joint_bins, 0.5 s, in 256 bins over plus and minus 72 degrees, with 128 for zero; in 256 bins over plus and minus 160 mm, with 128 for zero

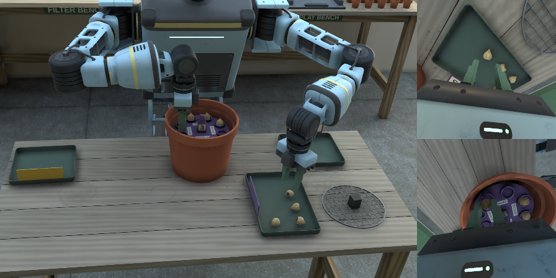R joints 115 25 -83 120 -89 96 10, 386 -60 941, -1 0 -100, -99 11 1, 22. L joints 112 45 -98 96 -94 78 -7, 533 249 829, 0 -1 -100, 85 53 -1, 35. Torso joints 395. Base. Camera 1642 -188 1780, -81 13 -58, 13 99 5

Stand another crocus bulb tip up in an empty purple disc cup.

128 128 128 128 127 128 129 44 127 127 127 127 127 128 126 81 128 128 128 128
